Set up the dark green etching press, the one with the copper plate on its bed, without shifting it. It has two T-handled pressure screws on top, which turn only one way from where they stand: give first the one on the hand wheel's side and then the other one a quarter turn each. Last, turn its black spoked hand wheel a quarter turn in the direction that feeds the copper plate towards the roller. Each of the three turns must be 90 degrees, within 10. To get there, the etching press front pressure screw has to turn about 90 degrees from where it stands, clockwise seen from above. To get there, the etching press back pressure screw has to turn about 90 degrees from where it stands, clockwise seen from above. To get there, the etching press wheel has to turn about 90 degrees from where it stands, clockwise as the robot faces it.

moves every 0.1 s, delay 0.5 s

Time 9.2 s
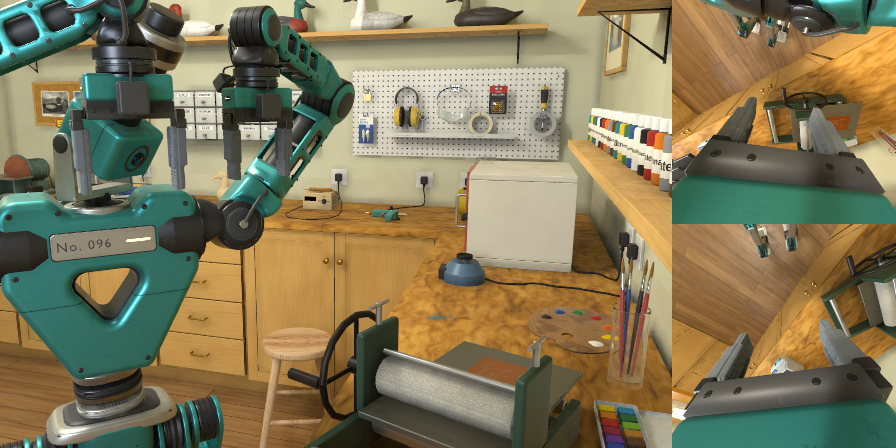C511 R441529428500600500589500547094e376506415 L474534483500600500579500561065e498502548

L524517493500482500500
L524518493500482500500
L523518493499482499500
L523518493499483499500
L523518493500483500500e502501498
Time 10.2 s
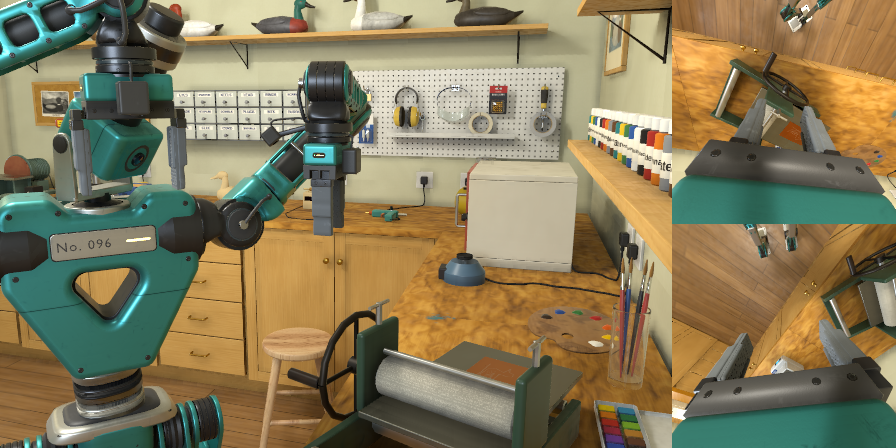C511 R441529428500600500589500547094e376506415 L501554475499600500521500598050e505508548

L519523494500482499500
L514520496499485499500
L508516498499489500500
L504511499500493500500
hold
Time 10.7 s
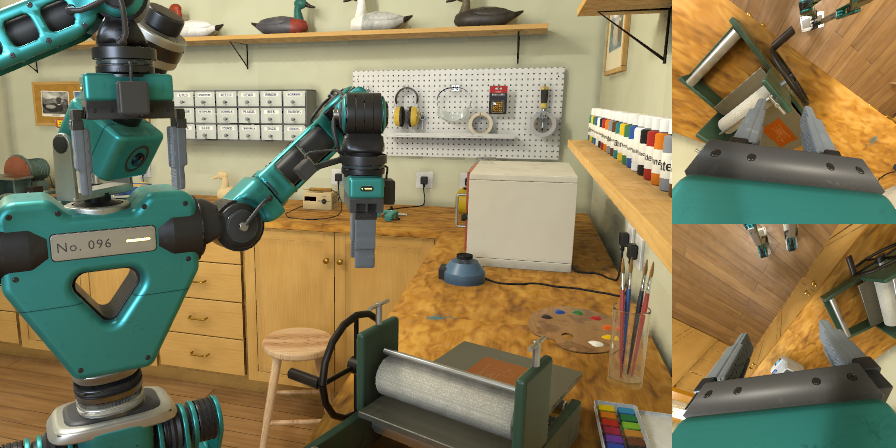C511 R441529428500600500589500547094e376506415 L513565472500600501486499599050e508509545

hold
hold
L499501500
L500506500
L500512500
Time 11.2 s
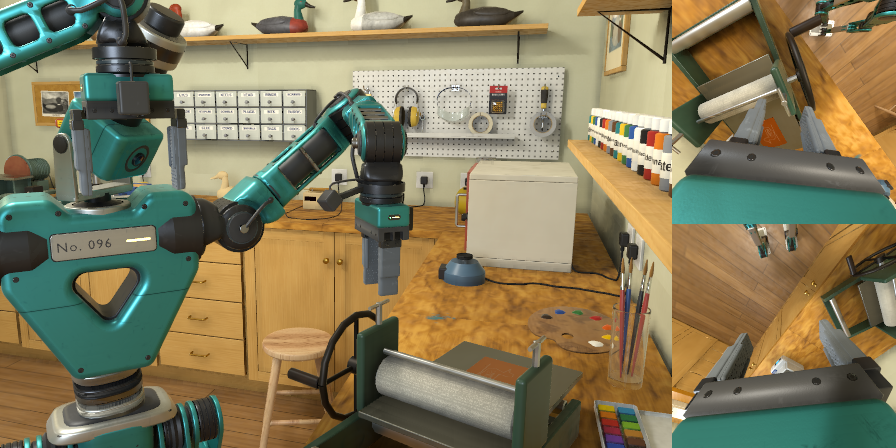C511 R441529428500600500589500547094e376506415 L517573471500600500468500595050e509510543

L500516500
L500517500
L500515500
L500511500
hold
L500501500
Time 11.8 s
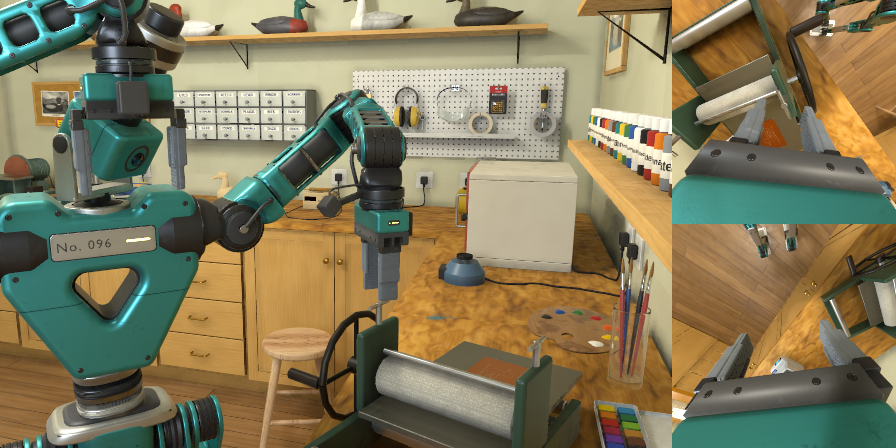C511 R441529428500600500589500547094e376506415 L517576471500600500468500595050e510511543

L500500500500500500460
L500500500500500500460
L500500500500500500460
L500500500500500500460
L500500500500500500467
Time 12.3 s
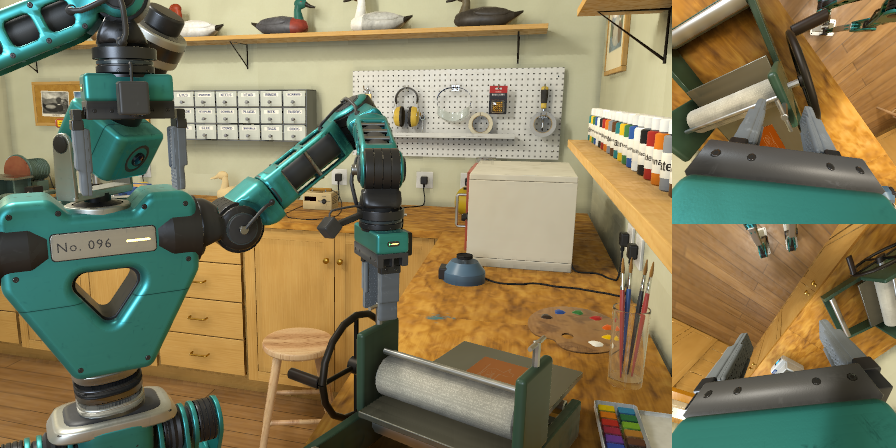C511 R441529428500600500589500547094e376506415 L517582471500600500468500595050e511513542

hold
hold
hold
L500500499500502500500
L500500499500512500500
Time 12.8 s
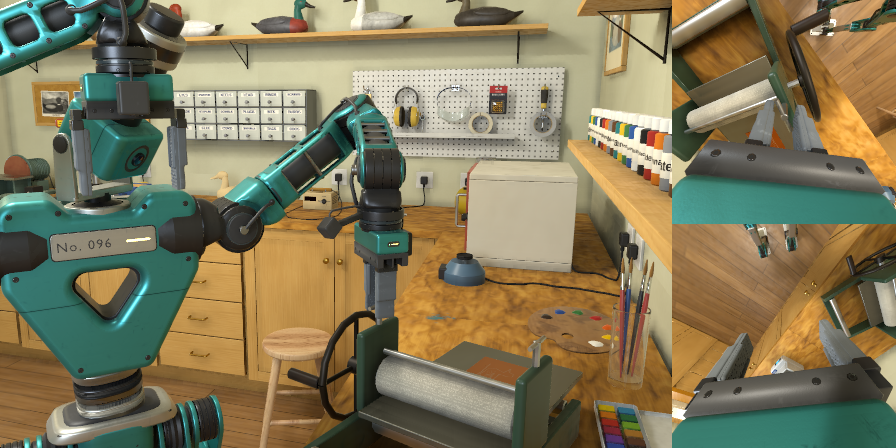C511 R441529428500600500589500547094e376506415 L517582471500600500468500595021e512513542

L500500499500523500500
L500500499500534500500e506510502
L500500499500542500500
L500500500500545500500
L500500500500545500500
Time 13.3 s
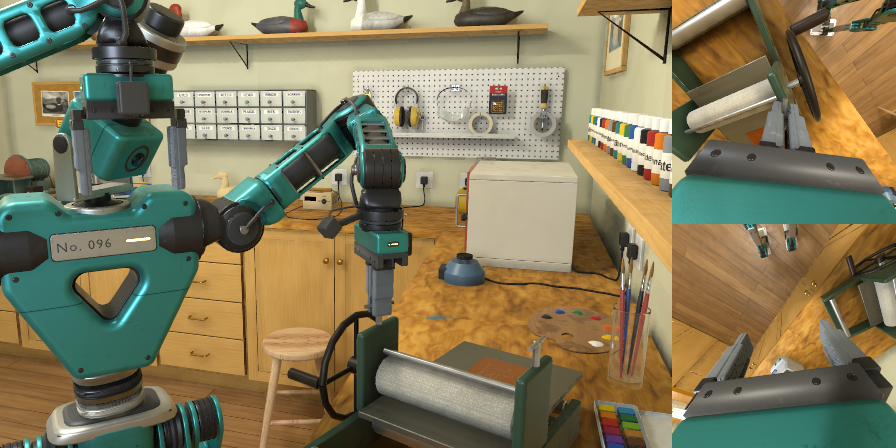C511 R441529428500600500589500547094e376506415 L517582471500600500471500596010e512514543

L500500500500538500500
L500500500500528500500
L500500500500516500500
hold
hold
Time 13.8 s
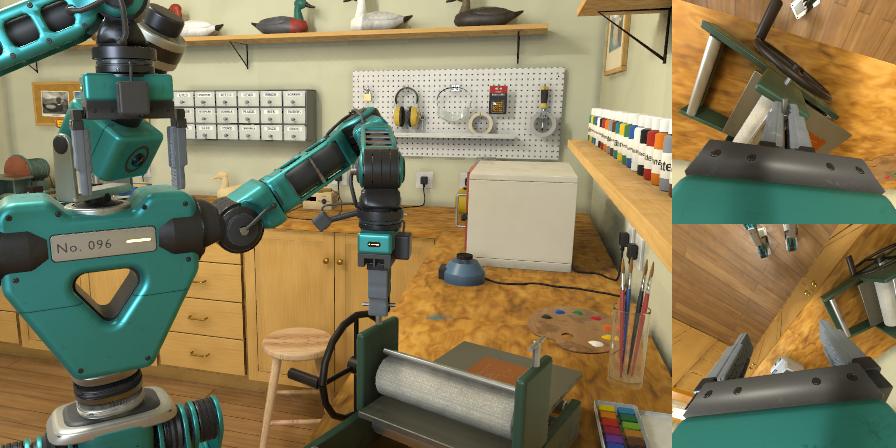C511 R441529428500600500589500547094e376506415 L517582471500600500541500591010e516521544

L500500500500500500540
hold
hold
hold
hold
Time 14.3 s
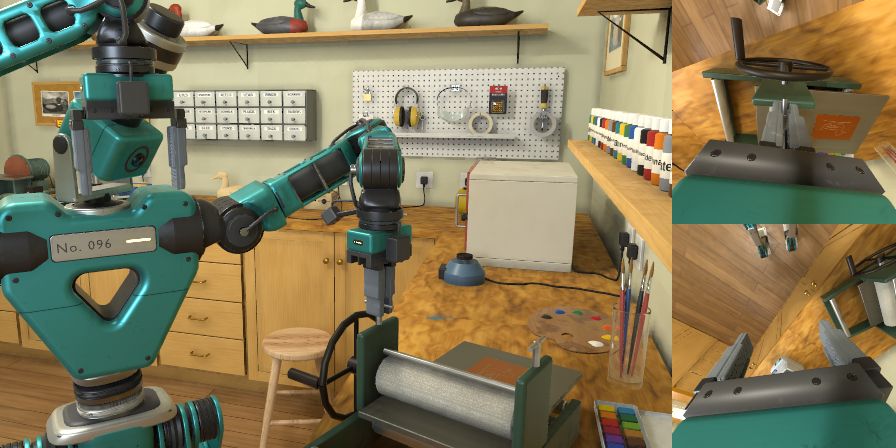C511 R441529428500600500589500547094e376506415 L517582471500600500570500571010e518524544

hold
hold
hold
L500497500
L500486500
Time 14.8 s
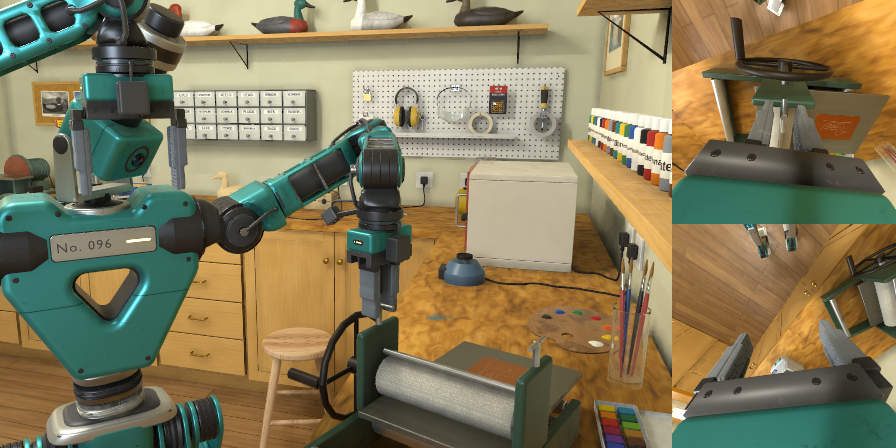C511 R441529428500600500589500547094e376506415 L517582471500600500570500571039e518524544

L501475499500498500500
L508472493500492500500
L516475487500485500494
L522482482501482501500
L525486479500482500500
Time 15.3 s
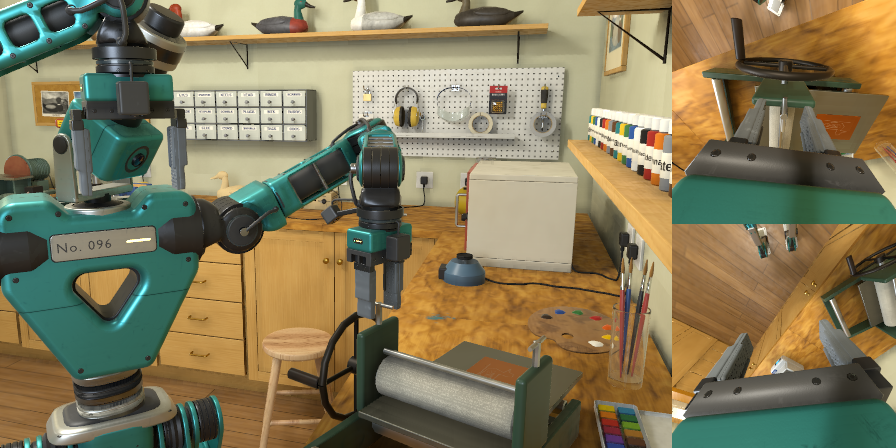C511 R441529428500600500589500547094e376506415 L517580471500600500570500571050e517523544

L526490478500481500500
L527492478500481500500
L527494478500482499500
L527495478499482499500
L527496478499482499500
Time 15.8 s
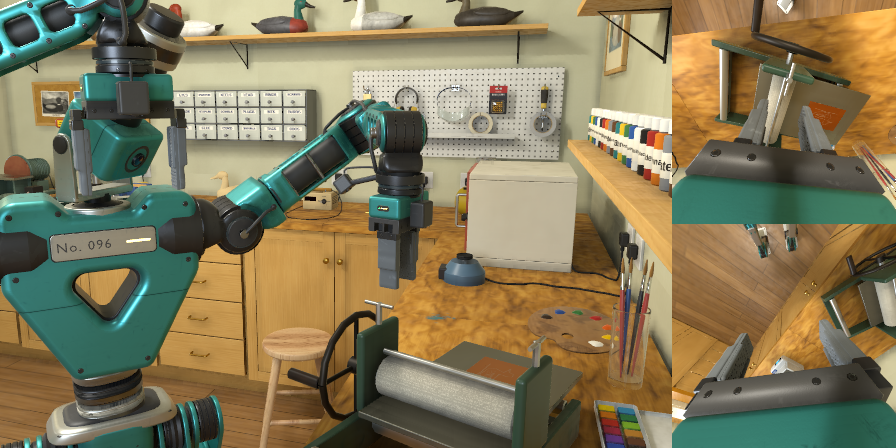C511 R441529428500600500589500547094e376506415 L527567463500600500549500587044e514513536

L528498478500482500500e504505469
L528500477500481500500e506510468
L528503477499481499500e506514468
L527505478499482499500e504515466
L527506479500482499500
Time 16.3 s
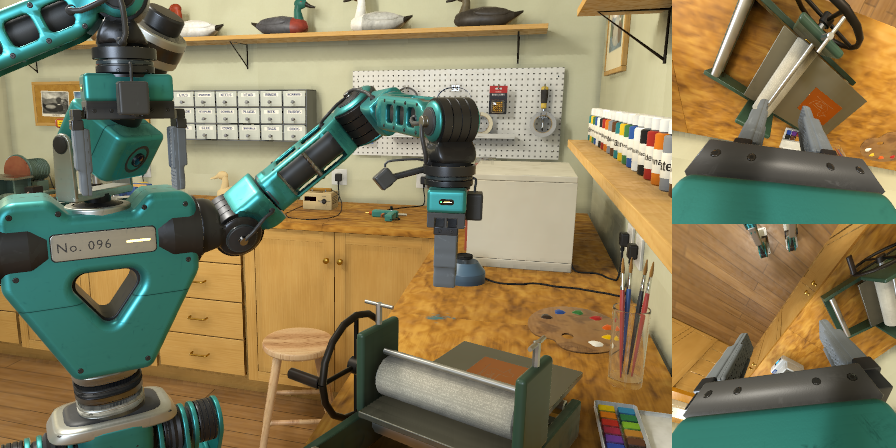C511 R441529428500600500589500547094e376506415 L542564451500600500516500599044e513509519

L526510479500482499500
L524514480500482500500
L517516486500485500500
L509515493499490499500
L504508498499495499500
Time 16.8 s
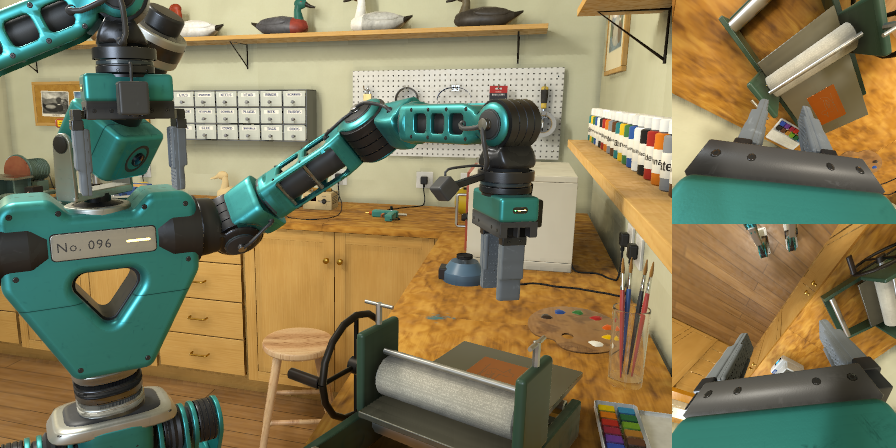C511 R441529428500600500589500547094e376506415 L557566439500600500479500598044e516517499

hold
hold
L500506500
L500513500500499500500
L500516500500498500500
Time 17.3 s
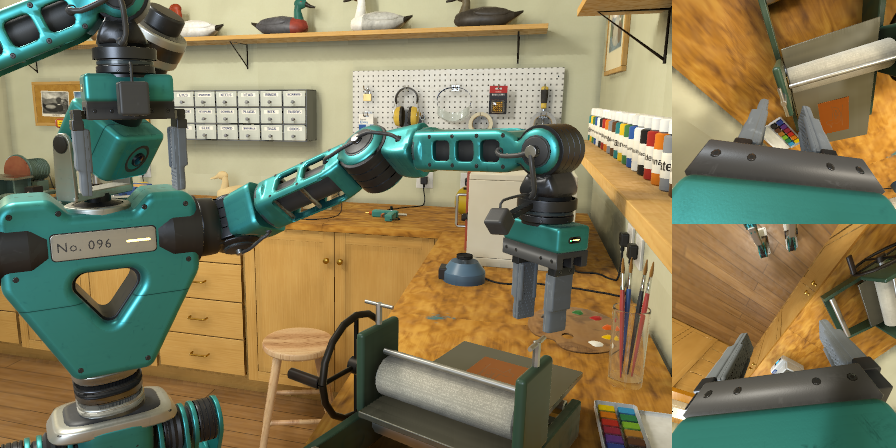C511 R441529428500600500589500547094e376506415 L565573433500600500457500590044e516525487

L500517500
L501515500
L500511500
L500505500
hold
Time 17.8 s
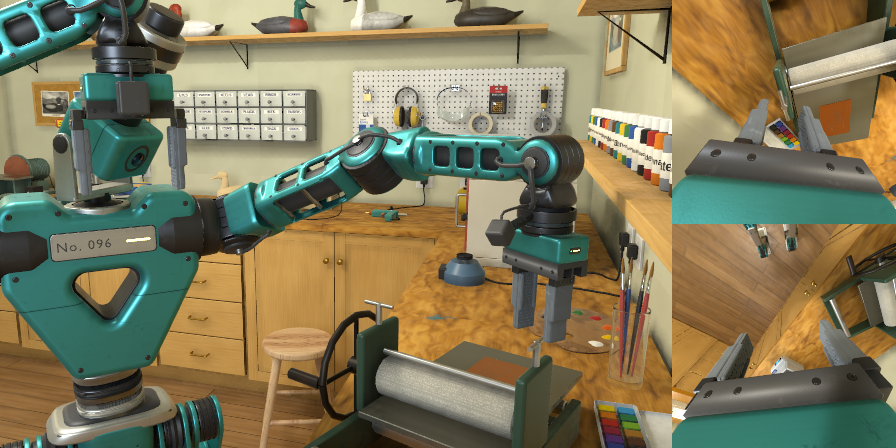C511 R441529428500600500589500547094e376506415 L565578432500600500456500590044e517526488

L500500500500500500460
L500500500500500500460
L500500500500500500460
hold
hold
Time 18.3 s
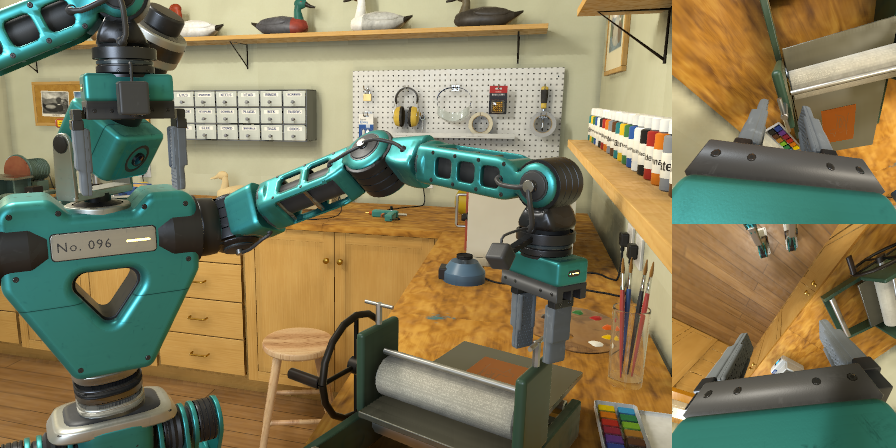C511 R441529428500600500589500547094e376506415 L565582433500600500455500589044e517527489

hold
hold
hold
L500500499500502500500
L500500499500512500500
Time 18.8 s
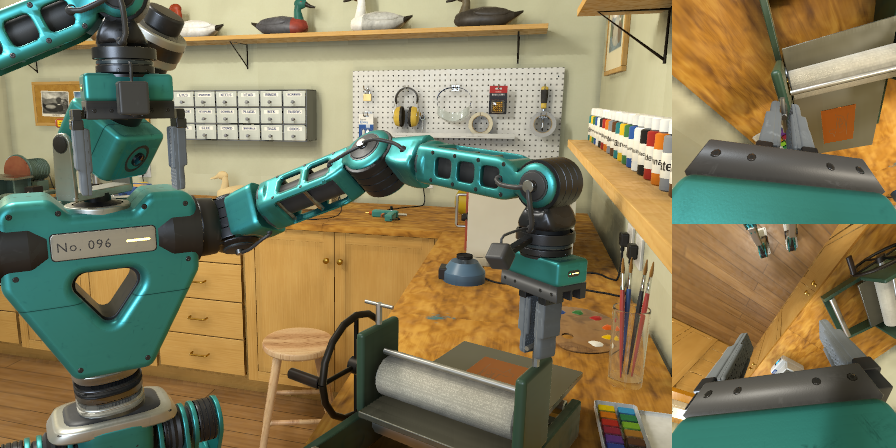C511 R441529428500600500589500547094e376506415 L565582433500600500455500589010e518527489

L500500499500526500500
L500500499500538500500
L500500499500546500500
L500500500500550500500
L500500500500549500500
L500500500500541500500
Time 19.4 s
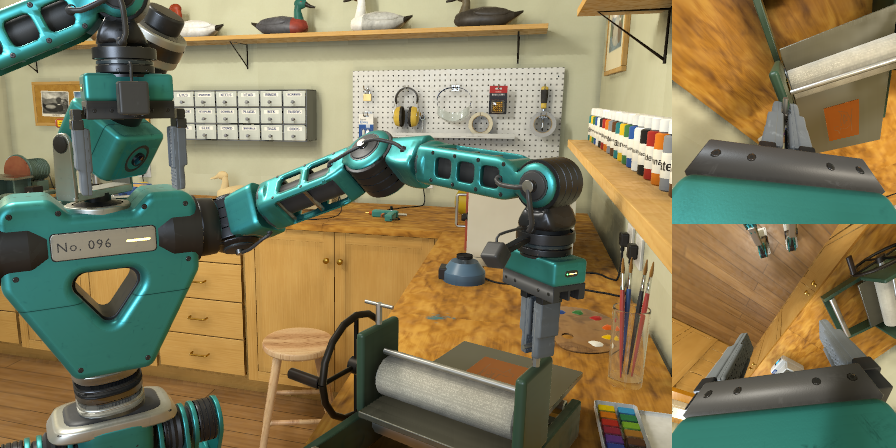C511 R441529428500600500589500547094e376506415 L565582433500600500474500596010e518527489

L500500500500532500500
L500500500500518500500
hold
L500500500500501500500
hold
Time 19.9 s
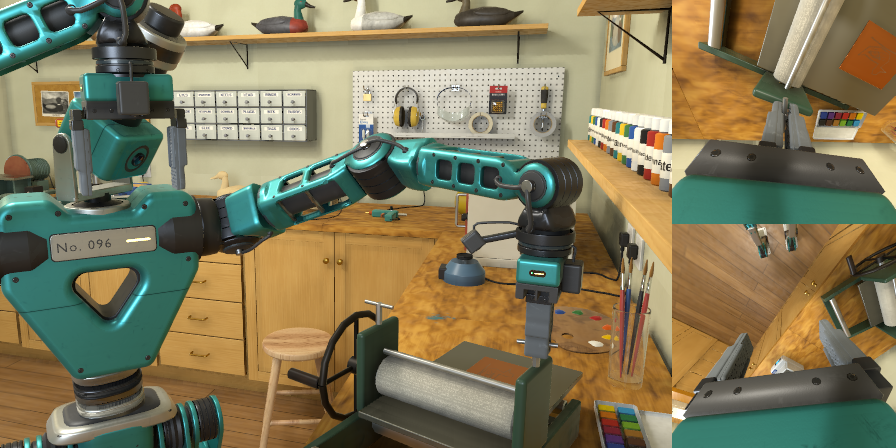C511 R441529428500600500589500547094e376506415 L565582432500600500556500583010e519528490

L500500500500500500534
hold
hold
hold
hold
hold
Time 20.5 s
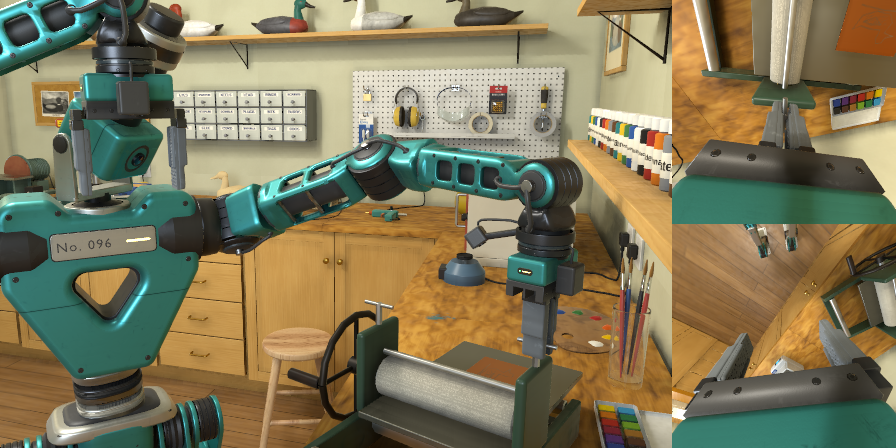C511 R441529428500600500589500547094e376506415 L565582432500600500569500572010e519529490

hold
hold
L500497500
L500486500
L499475502500499501500
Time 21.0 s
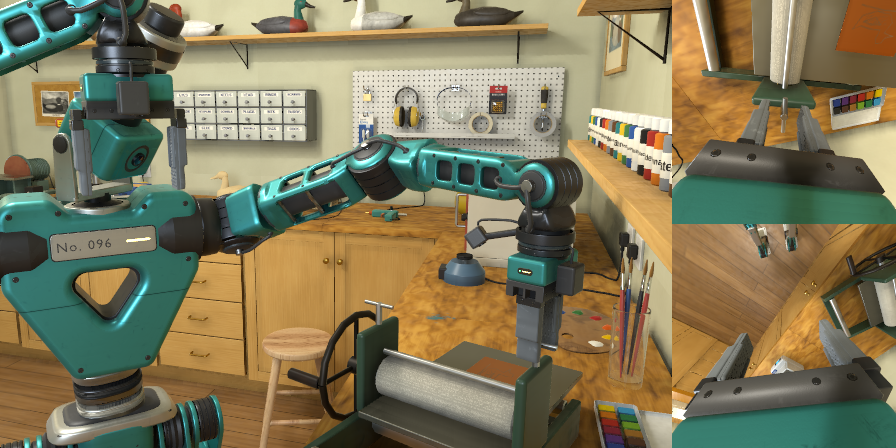C511 R441529428500600500589500547094e376506415 L565582432500600500569500572044e519529490

L491475509499494506500
L484482517498489511488e507494521
L482489523499487513500
L480494525499486514500
L479497525498486514500
L480498525498487514500
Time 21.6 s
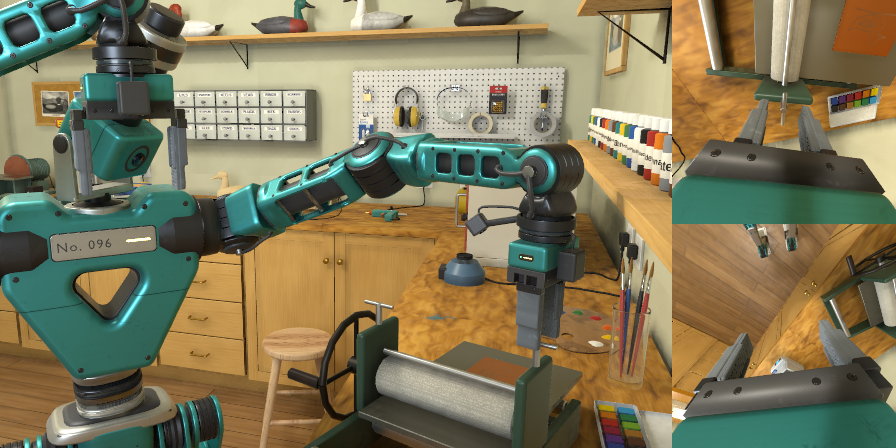C511 R441529428500600500589500547094e376506415 L564575433498600500568501574044e518526490

L481500525498487514500
L481502525499487513500
L482503526499486513500
L482504526498486514500
L483505525498487514500
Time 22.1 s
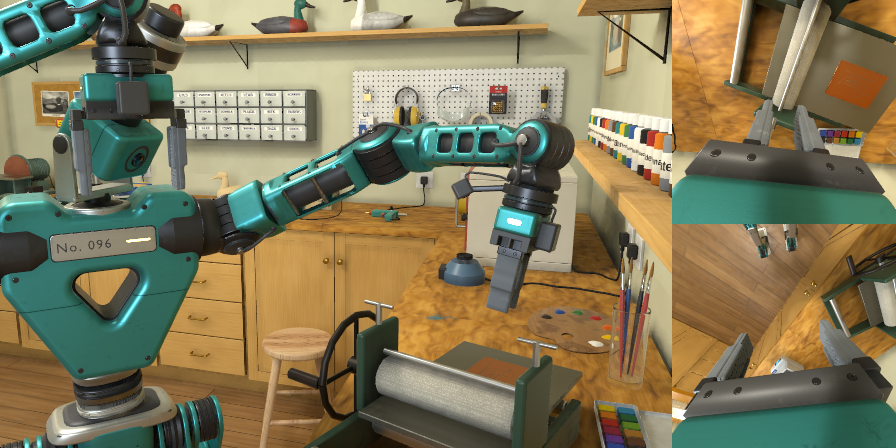C511 R441529428500600500589500547094e376506415 L553570446475596492544519588032e523525510

L484507524499487514500
L485508524499487514500
L485509524498487513500
L486511524498487513500
L486512523499487514500
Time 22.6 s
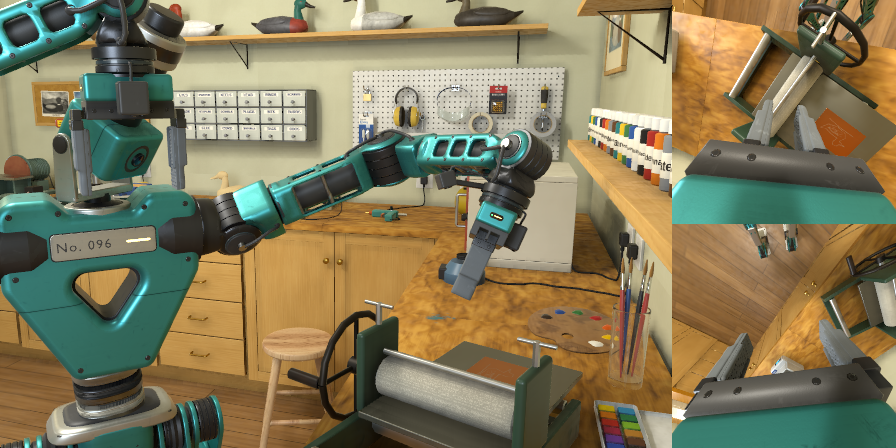C511 R441529428500600500589500547094e376506415 L543572460455587479514530594032e525533533

L487513522499487514500e487564519
L489514522498487514500
L490515522499487513500
L490517521499487513500e475537519
L491518520498487514500e473524525
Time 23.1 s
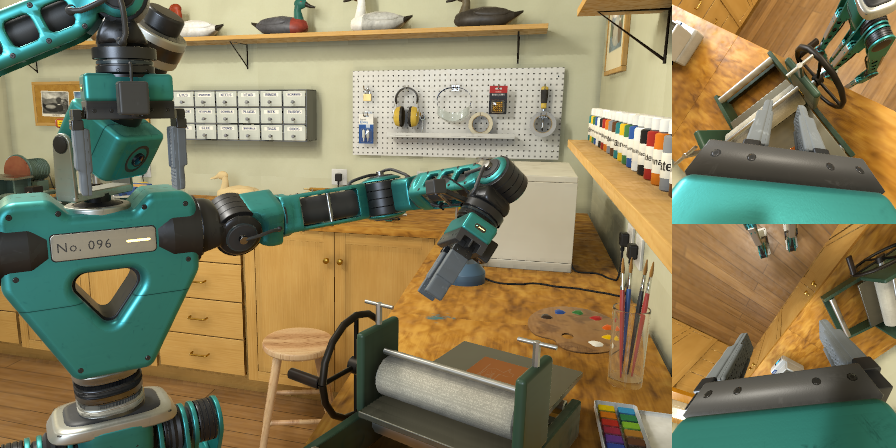C511 R441529428500600500589500547094e376506415 L534577473442572462481533592032e523561551

L492518520498487514500e472521523
L493519519499487513500e470524518
L494520518499487513500e469524514
L495522516498487513500e469522512
L496523515498487513500
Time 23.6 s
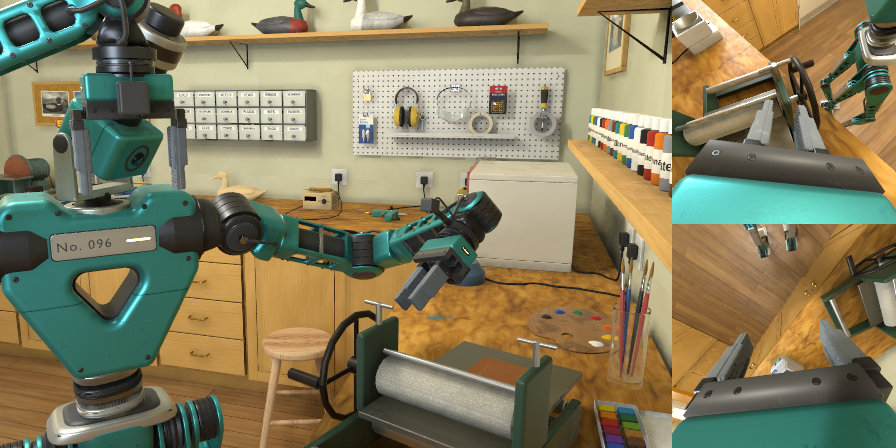C511 R441529428500600500589500547094e376506415 L528585485438554444450527582032e510586562

L497524514499487513500
L498525512499487513500
L498527509498487513500
L498527505498487513500
L498521499499490510500
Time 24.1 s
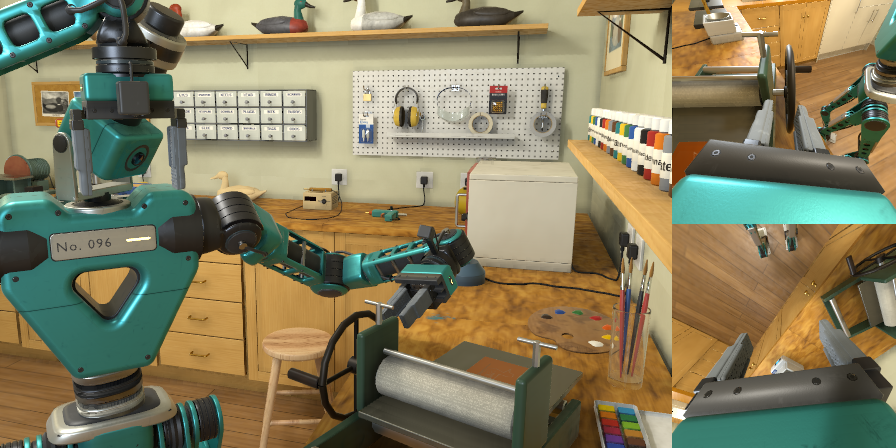C511 R441529428500600500589500547094e376506414 L525597495443536426425514565032e492599570

L497513495499493507500
L498506496
L500502499500499501500
hold
L500500500
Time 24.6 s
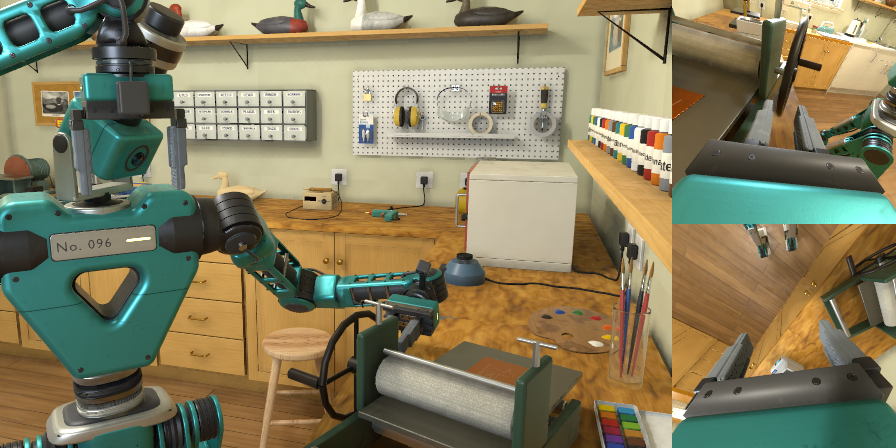C511 R441529428500600500589500547094e376506414 L523611500456520412410495544032e477607571

L499500499
L497501494
L495502489
L494503486500501500500
L494503485
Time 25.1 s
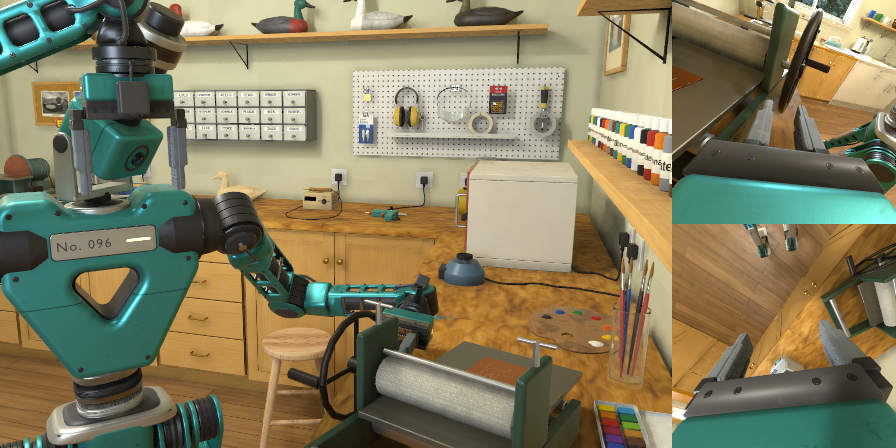C511 R441529428500600500589500547094e376506415 L523613498460518410409491539032e475609571

L495502486
L496502490
hold
hold
L500500500500500500468
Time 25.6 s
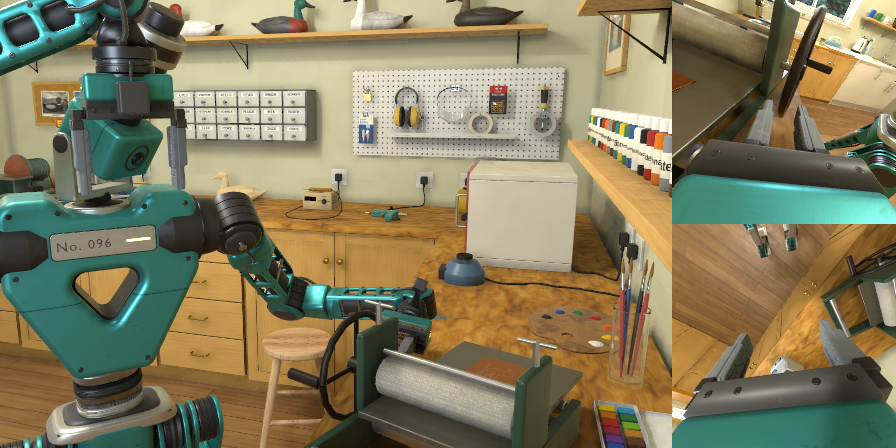C511 R441529428500600500589500547094e376506415 L521614493459518411409491540032e475610569

hold
hold
hold
hold
hold
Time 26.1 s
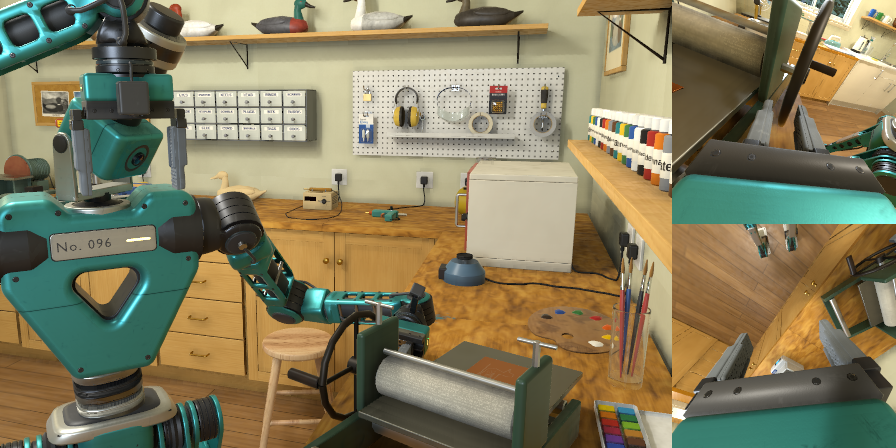C511 R441529428500600500589500547094e376506415 L519615490459518411409491540032e475611569

L501499500501499500500
L502497501505499498500
L503494501509498496500
L503491502512497493500
L503489502514497491500
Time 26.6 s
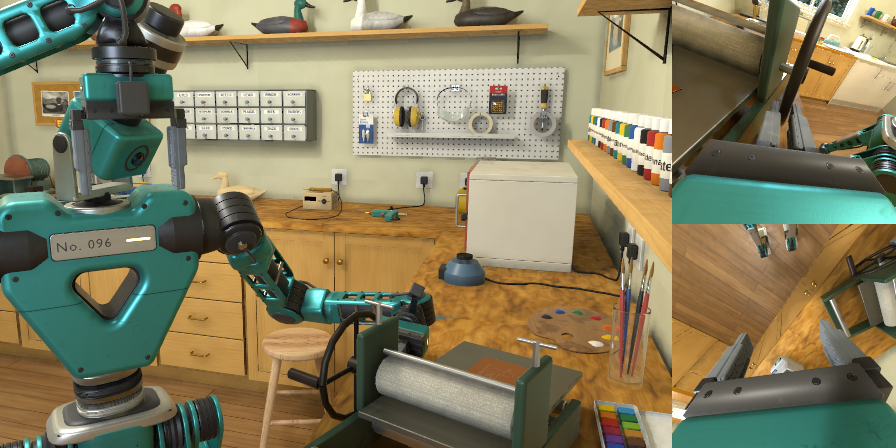C511 R441529428500600500589500547094e376506415 L519615490458518411409492542016e475611568

L503487501515498490500
L502487501514498490500
L501487500514497490500
L501487499514497490500
L500486498513498490500
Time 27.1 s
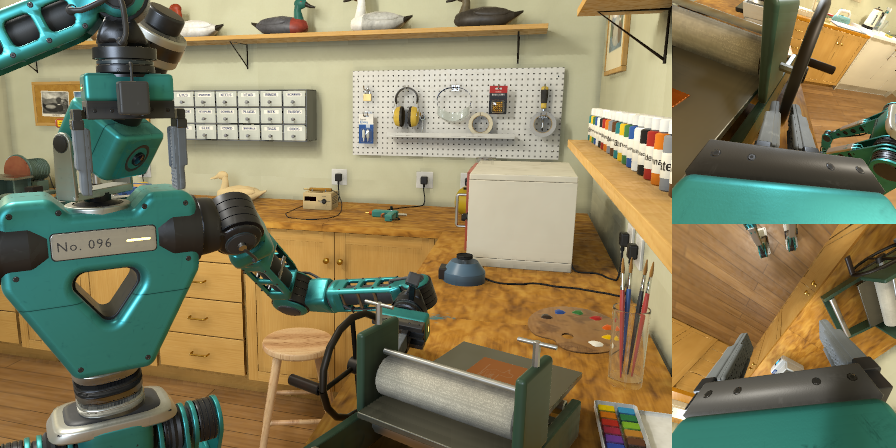C511 R441529428500600500589500547094e376506414 L520612491461538416409498541016e478605573

L499486497513498490500
L498486496513497490500e517490497
L498487496513497490500e519492493
L497487495513497490500
L497487494513497490500
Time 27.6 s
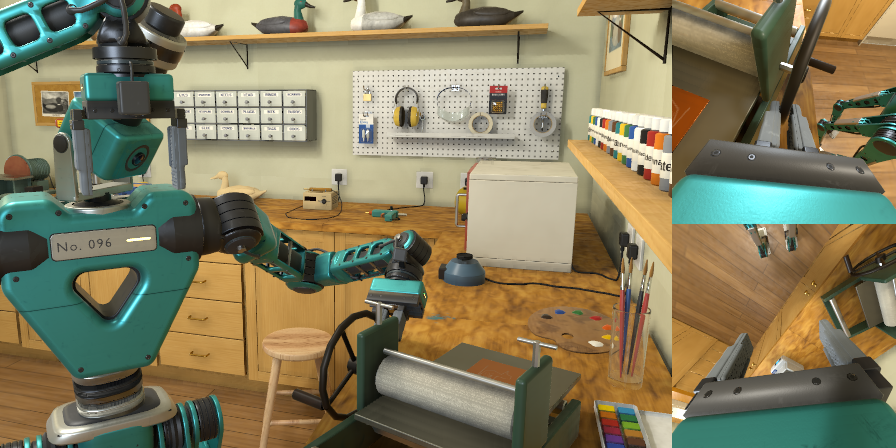C511 R441529428500600500589500547094e376506415 L520605491473567431410507542016e486595577

L496488493512497489500
L496488493512497489500
L495489492512497489500
L495489491512497489500
L494490491512497489500
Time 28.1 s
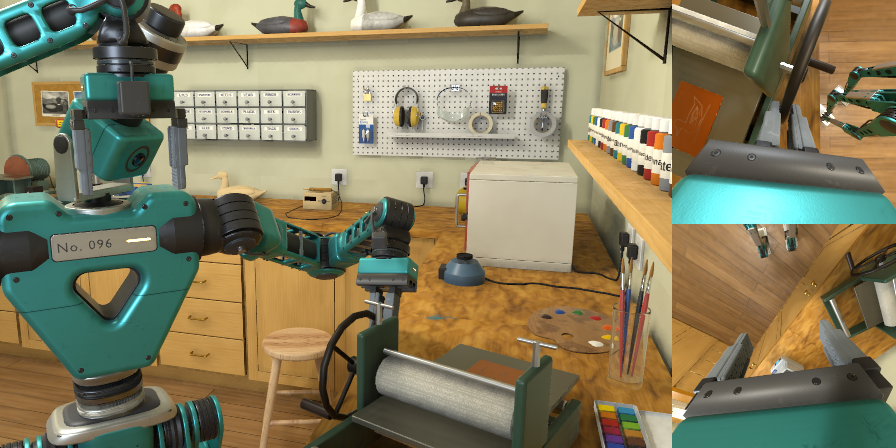C511 R441529428500600500589500547094e376506415 L519599490490588453412514545016e498586575

L494491490512497489500
L493492489512498489500
L493493489512498489500
L494494490509497490500
L495496492506497492500
